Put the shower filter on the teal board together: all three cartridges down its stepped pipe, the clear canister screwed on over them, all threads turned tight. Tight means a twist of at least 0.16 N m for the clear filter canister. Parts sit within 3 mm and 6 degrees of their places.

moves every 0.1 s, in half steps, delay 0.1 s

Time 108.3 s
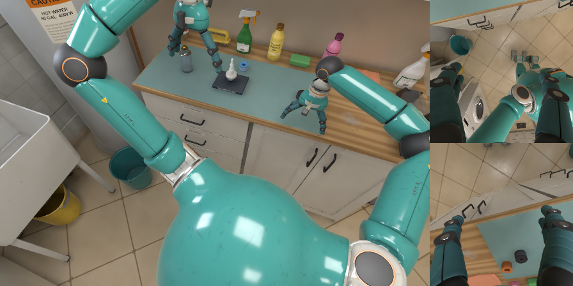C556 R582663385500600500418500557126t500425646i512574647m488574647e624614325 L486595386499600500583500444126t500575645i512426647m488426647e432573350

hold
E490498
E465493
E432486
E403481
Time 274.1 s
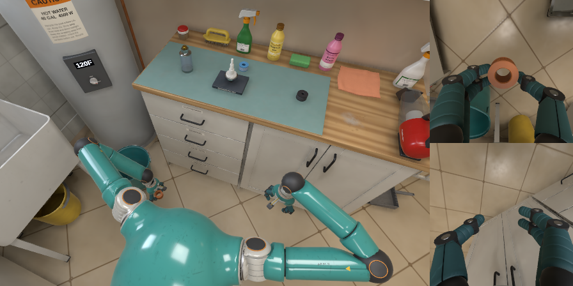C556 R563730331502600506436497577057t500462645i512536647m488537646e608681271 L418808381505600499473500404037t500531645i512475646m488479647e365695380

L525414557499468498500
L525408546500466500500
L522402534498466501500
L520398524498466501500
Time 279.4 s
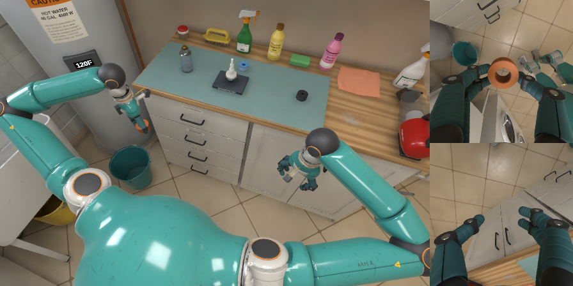C556 R563667331503600507436496577057t500462645i512536647m488537646e606631272 L431662384505600504561500421037t500531645i512475646m488479647e357615360

R499454498e494460496 L499456498e500458496
R498452501e493454494 L498452501e500452494
R498454501e491454495 L500452500e501450493
R500456500e491456493 L499454498e501452493
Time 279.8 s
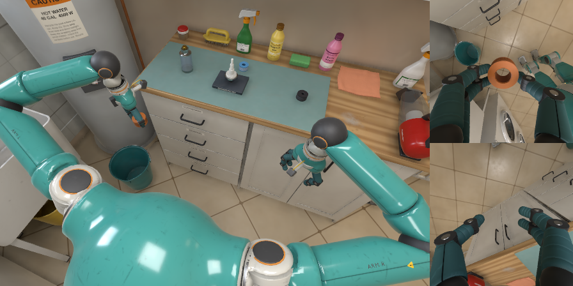C556 R563657331503600508436496577057t500462645i512536647m488537646e605622271 L431652384505600505561501421037t500531645i512475646m488479647e357605359

R500456500e489456489 L500456500t500466487i500529488m500529487e503454492
R500462500e487460488 L500462500e503458490
R500472500e487466488 L500472500e504462490
R500480500e487476490 L500480500e505476491
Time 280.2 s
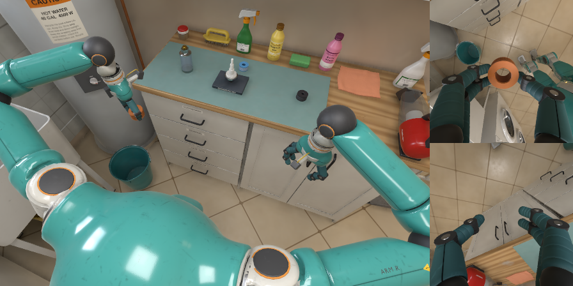C556 R563648331503600507436496577057t500462645i512536647m488537646e602613269 L431644383505600505561501421037t500531645i512476646m488479647e358596356

R500490500498500501500e490490497 L500490500498500501500e506492498
R500498500e494498500 L501496502498500501500
R501502502498500501500 L501502502
L501498502500500500500
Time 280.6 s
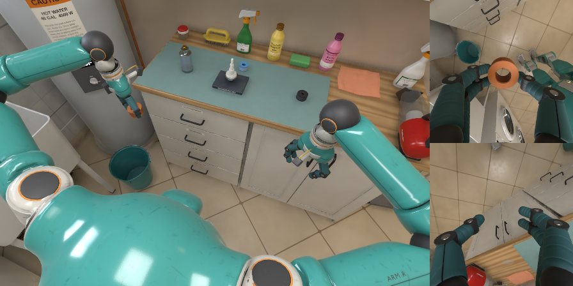C556 R563648331502600506436497577057t500462645i512536647m488537646e600613269 L431643384504600503561500420037t500531645i512476646m488479647e359595356

hold
hold
hold
E498494
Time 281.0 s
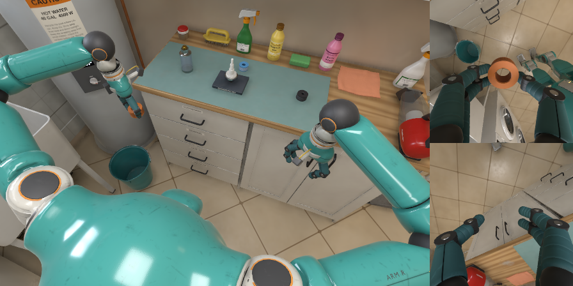C556 R563647331502600506436497577057t500462645i512536647m488537646e600613269 L431643384504600503561500420037t500531645i512476646m488479647e359596356

R500498500 E492472
E483439
E475406
E469384
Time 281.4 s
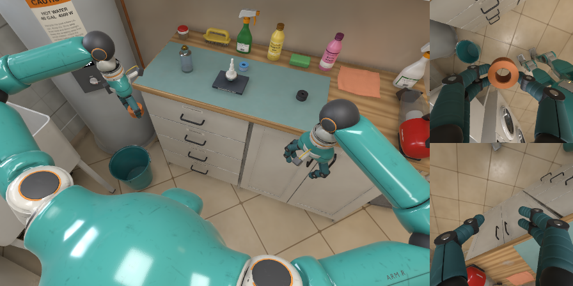C556 R563647331502600506436497577057t500462645i512536647m488537646e600613269 L431642384504600503561500420037t500531645i512476646m488479647e359596356

E468379
E471391
E479421
hold
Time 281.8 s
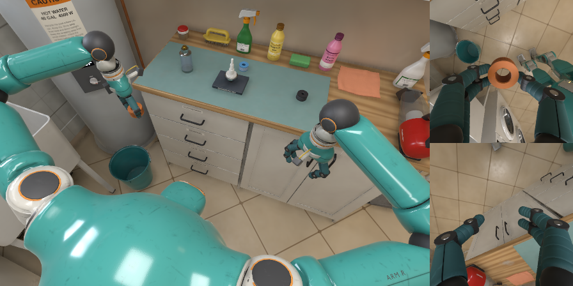C556 R563647331502600506436497577057t500462645i512536647m488537646e600613269 L431642384504600503561500420037t500531645i512476646m488479647e359596356

hold
hold
hold
hold
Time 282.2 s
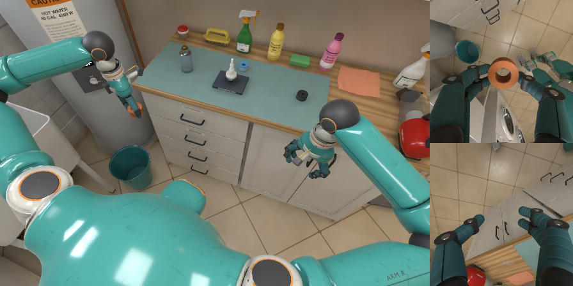C556 R563647331502600506436497577057t500462645i512536647m488537646e600613269 L431642384504600503561500420037t500531645i512476646m488479647e359595356

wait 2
B502501500
B508503500
B516505500
B526509500
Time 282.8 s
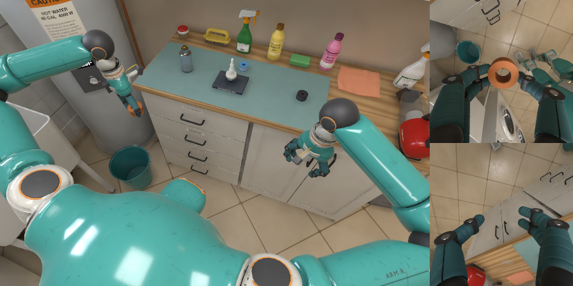C556 R563647334502600506436497577057t500462645i512536647m488537646e601612272 L431642386504600504561500420037t500531645i512476646m488479647e359595360

B536512500
B544515500
B550517501
B555519501
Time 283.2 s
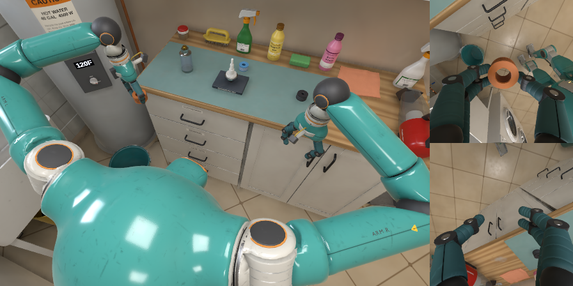C556 R564647353502600506436497577057t500462645i512536647m488537646e602612291 L432642406504600503561500421037t500531645i512476646m488479647e360595379

B560520500
B564521500
L499500503 B565522500
B565522501
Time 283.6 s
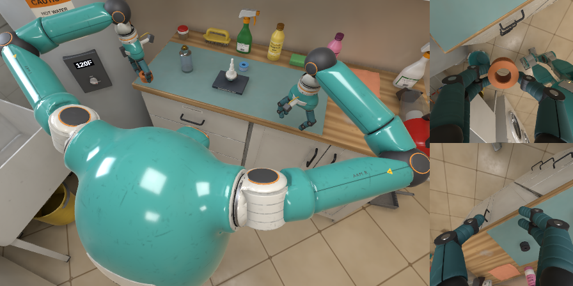C556 R566647386502600506436497577057t500462645i512536647m488537646e603612320 L433642439504600503561500421037t500531645i512476646m488479647e361595407

B564522501
B561521500
B558519500
B552517500
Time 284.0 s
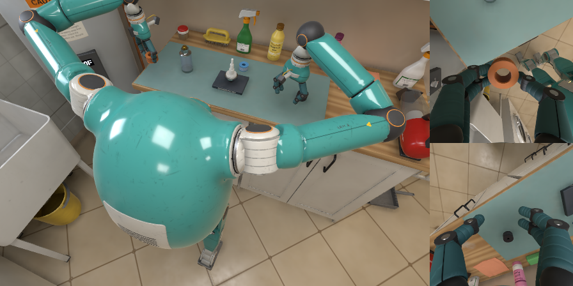C556 R567647414502600506436497577057t500462645i512536647m488537646e604612348 L434642466504600503561500421037t500531645i512476646m488479647e362595435

B546516500
B539514500
B531510501
B522507501
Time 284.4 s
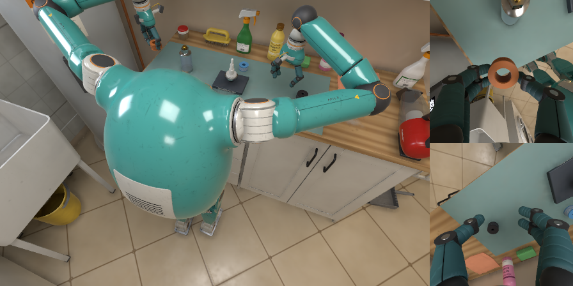C556 R568647430502600506436497576057t500462645i512536647m488537646e605612367 L435642482504600503561500421037t500531645i512476646m488479647e363595453

B512504500
hold
hold
hold
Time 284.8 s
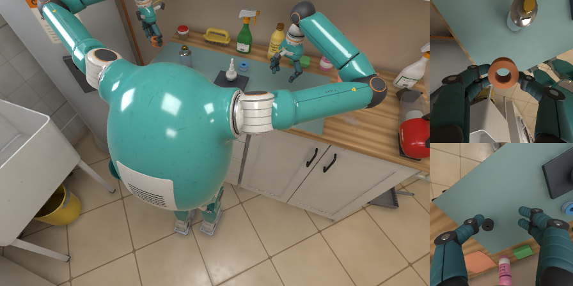C556 R568647432502600506436497576057t500462645i512536647m488537646e605612370 L435642484504600503561500421037t500531645i512476646m488479647e363595456

hold
hold
hold
hold
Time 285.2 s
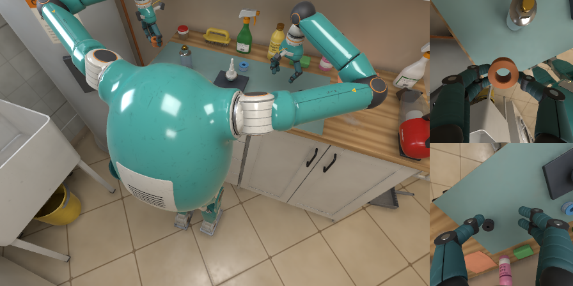C556 R568647432502600506436497576057t500462645i512536647m488537646e605612370 L435642484504600503561500421037t500531645i512476646m488479647e363595456

L522498493500498500500
L547498488500496500500
L576498484500496500500
L591498479500494500500
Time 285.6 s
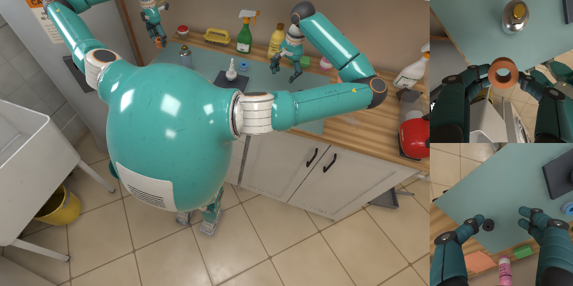C556 R568647432502600506436497576057t500462645i512536647m488537646e605612370 L447642482504600503563500422037t500531645i512476646m488479647e370597462

L599496476500494500500
L601496475502494499500
L602498477502492499500
L602498477499492498500
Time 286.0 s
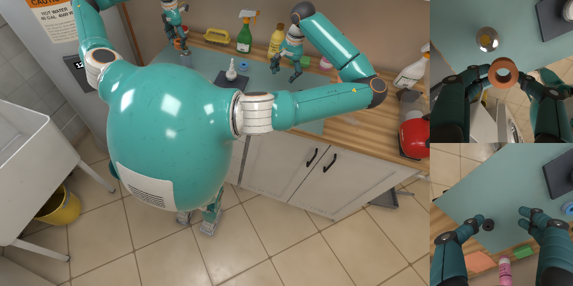C556 R568647432502600506436497576057t500462645i512536647m488537646e605612370 L469641477504600504567501426037t500531645i512476646m488479647e390598473

L601496475499494498500
L602494477502494499500e601488516
L602494477502492499500
L601496475502492499500
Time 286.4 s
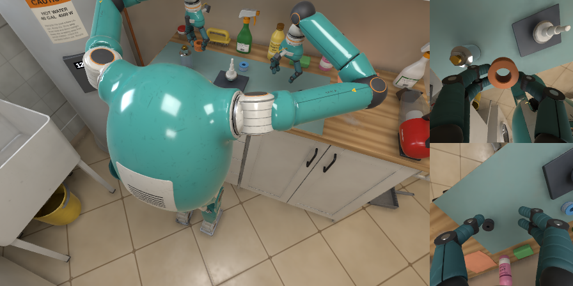C556 R568647432502600506436497576057t500462645i512536647m488537646e605612370 L491640472504600505571501430037t500531645i512476646m488479647e412596477

L601502475502494499500
L598506479501494497500
L591514482501494497500
L578518485502494499500
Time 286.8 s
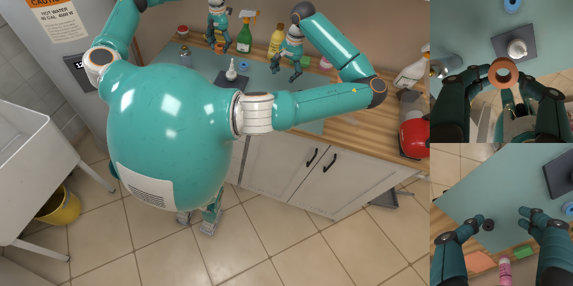C556 R568647432502600506436497576057t500462645i512536647m488537646e605612370 L511643467504600506574501433037t500531645i512476646m488479647e433596475

L556516490
L536512493501498497500
L518506498
L508504497
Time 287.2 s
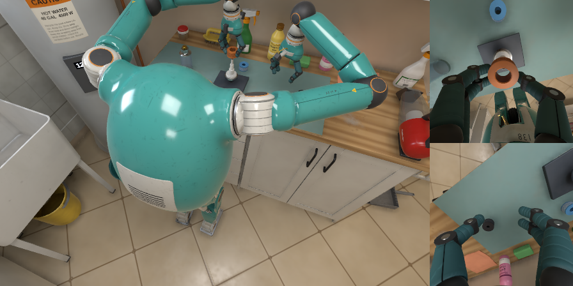C556 R568647432502600506436497576057t500462645i512536647m488537646e605612370 L518645466505600506575500434037t500531645i512476646m488479647e442598473

L503500501500500500500
L502500499
L500500500
hold
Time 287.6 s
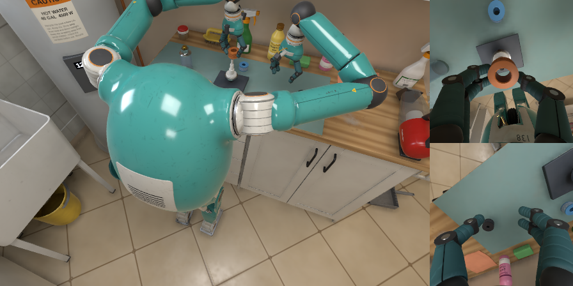C556 R568647432502600506436497576057t500462645i512536647m488537646e605612370 L518645466505600506575501434037t500531645i512476646m488479647e442598473

hold
L494516499499500503500
L491532497
L493546497
L498550501e498520504
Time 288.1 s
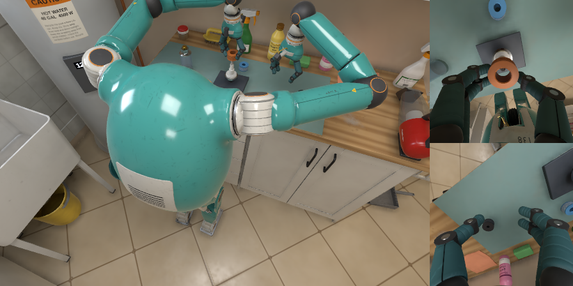C556 R568647432502600506436497576057t500462645i512536647m488537646e605612370 L517651466503600506575501434037t500531645i512476646m488479647e441601473

L500550500
L500544500
L500540500501498502500
L500532500
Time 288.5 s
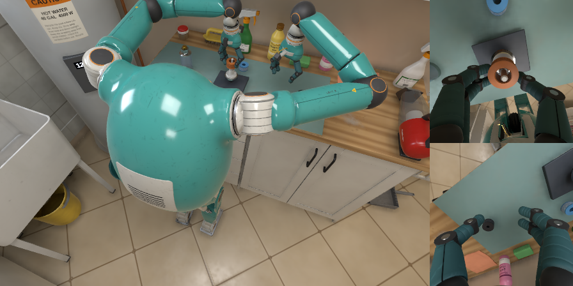C556 R568647432502600506436497576057t500462645i512536647m488537646e605612370 L517660466503600506575501434037t500531645i512476646m488479647e441606474

L500526500500500500500
L500526500
L500524500
L498518501
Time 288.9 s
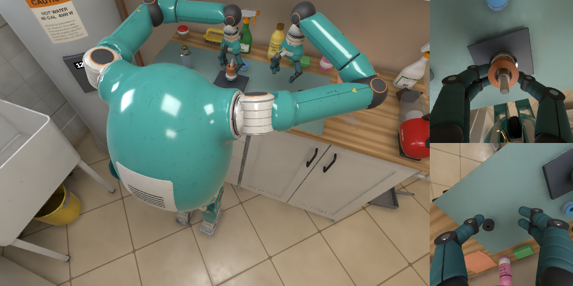C556 R568647432502600506436497576057t500462645i512536647m488537646e605612370 L517666465503600506576502435037t500531645i512476646m488479647e441609474

L498510501
hold
hold
Lt500482496i500516495m500515495
